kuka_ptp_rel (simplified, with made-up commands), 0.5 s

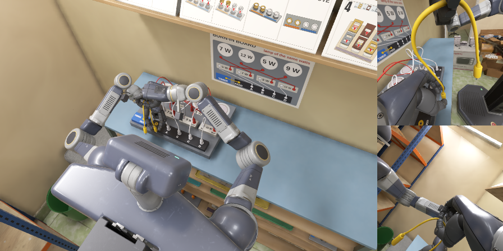R joints -12 77 -52 69 109 -56 -42, 361 292 329, -20 61 -77, -24 73 64, 0, tips 18 39 106, 19 51 108, 7 45 63, -10 43 56, -22 42 51. L joints 72 68 -69 85 114 -103 -33, 380 279 154, -46 -24 -85, -47 89 0, 19, tips 15 -30 124, 24 -64 126, 6 -64 125, -10 -40 66, -21 -39 59. Torso joints 526. Base. Camera -108 -265 1202, 44 33 -83, 48 -87 -9

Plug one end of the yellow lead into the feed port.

R: GRIP(0.3)
L: PTP_REL {A1 0.33, A2 -0.21, A3 -0.04, A4 0.60, A5 -0.05, A6 0.03, A7 0.25}
L: GRIP(11.1)
L: SET_thumb({thumb_x 0.3, thumb_y -4.1, thumb_z -0.1})
L: SET_index({index_x 0.0, index_y 5.9, index_z -0.4})
L: SET_middle({middle_x 0.0, middle_y 3.2, middle_z 0.0})
